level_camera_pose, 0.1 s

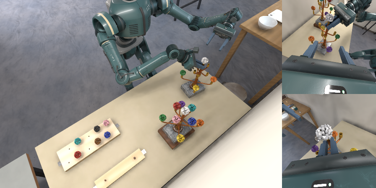R 326 709 623, 86 52 -3, -3 0 -100, 10. L 411 675 747, -56 49 -67, -77 -1 64, 70. Base. Camera 945, -2 85 53, 100 3 0
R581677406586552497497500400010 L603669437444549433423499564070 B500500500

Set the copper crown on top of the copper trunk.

R581678406586552497496501400000
